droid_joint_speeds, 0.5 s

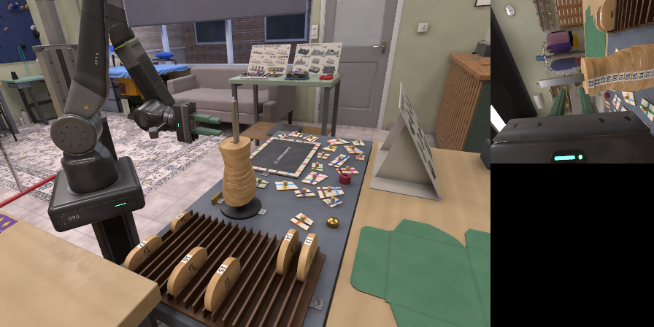R joints -79 30 129 42 -70 -101, 318 345 235, 77 64 -7, -9 -1 -100, 24. Torso joints 432. Base. Camera 998 94 464, -81 40 -43, 46 89 -5

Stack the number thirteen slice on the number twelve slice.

[0.39, -0.44, -0.64, -0.50, 1.76, 0.09, 0.78, 0.000, 0.000, 0.000, 0.000]
